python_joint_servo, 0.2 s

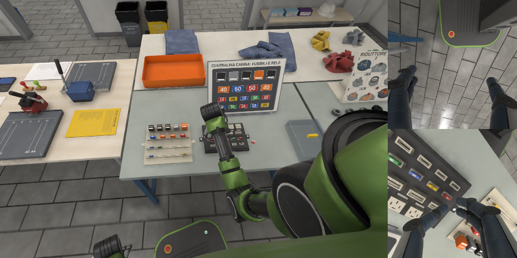R joints 4 5 103 -25 -89 -125, 514 -274 877, -4 16 -99, -47 87 16, 14, tips 0 -16 146, 12 15 146, -12 14 146. L joints 10 -38 111 -12 -108 -16, 129 253 720, 4 2 -100, -99 11 -4, 126, tips 0 75 145, 12 -74 147, -12 -74 147. Torso joints 662. Base. Head -21 56. Camera 98 -25 1655, 52 -20 -83, -35 -94 0
right.servo_j([0.066, 0.094, 1.806, -0.430, -1.559, -2.189])
right.gripper.move(0.014)
right.move_thumb(0.000, -0.016, 0.146)
right.move_index(0.012, 0.015, 0.146)
right.move_middle(-0.012, 0.014, 0.146)
left.servo_j([0.175, -0.668, 1.930, -0.207, -1.892, -0.280])
left.gripper.move(0.126)
left.move_thumb(0.000, 0.075, 0.145)
left.move_index(0.012, -0.074, 0.147)
left.move_middle(-0.012, -0.074, 0.147)
torso.move(0.662)
base.move(0.000, 0.000, 0.000)
head.move(-0.360, 0.981)

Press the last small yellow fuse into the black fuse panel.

right.servo_j([-0.033, 0.083, 1.836, -0.460, -1.618, -2.114])
right.move_index(0.012, 0.014, 0.146)
left.servo_j([0.176, -0.668, 1.929, -0.208, -1.891, -0.281])
head.move(-0.362, 0.982)
